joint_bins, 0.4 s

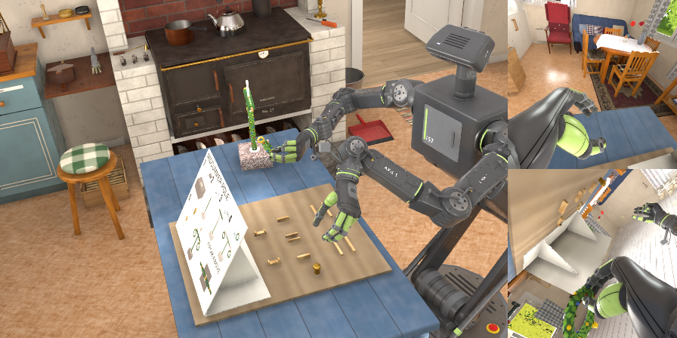R joints 22 66 -28 123 -9 -25 -18, 557 -289 176, 94 -33 7, 33 94 -2, 7, tips 15 35 124, 24 56 126, 6 58 125, -10 42 57, -22 41 52. L joints 82 17 -51 75 12 -109 121, 679 204 251, 68 -8 -73, -11 -99 2, 46, tips 15 -16 125, 24 -78 126, 6 -78 125, -10 -40 66, -21 -39 59. Torso joints 368. Base. Camera 1279 1166 1199, -34 -76 -55, -88 46 -9

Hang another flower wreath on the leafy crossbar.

59 84 217 115 48 189 136 0 128 129 128 128 127 127 128 127 127 128 128 127 128 129 127 128 128 128 128 128 128 128 123 128 128 128 128 128 128 128 128 128 128 128 128 128 128 128 128 128 128 128
